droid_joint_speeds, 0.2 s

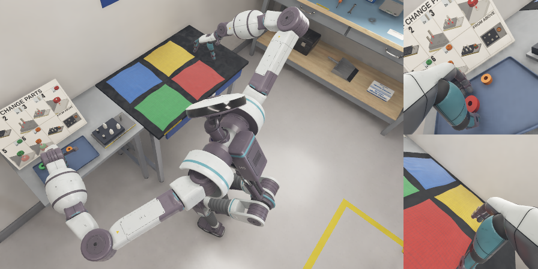R joints 47 137 -41 115 -29 19 152, 543 -630 959, 0 0 -100, 100 0 0, 119, tips 21 -14 152, 30 130 154, 6 130 155. L joints 112 66 -73 96 75 -58 16, 831 409 849, 1 0 -100, -97 25 -1, 56, tips 21 -20 153, 30 -96 155, 5 -96 154. Torso joints 276. Base. Camera -53 646 2158, 21 -50 -84, -87 -48 7

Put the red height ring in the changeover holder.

[0.00, 0.00, 0.00, 0.00, 0.00, 0.00, 0.00, 0.00, 0.000, 0.000, 0.000, 0.000, 0.000, 0.000, 0.000, 0.000, 0.000, -0.01, 0.01, 0.00, 0.01, 0.00, 0.01, 0.00, 0.52, 0.000, 0.000, 0.000, 0.000, 0.000, 0.000, 0.000, 0.000, 0.000, 0.000, 0.000, 0.000, 0.00]
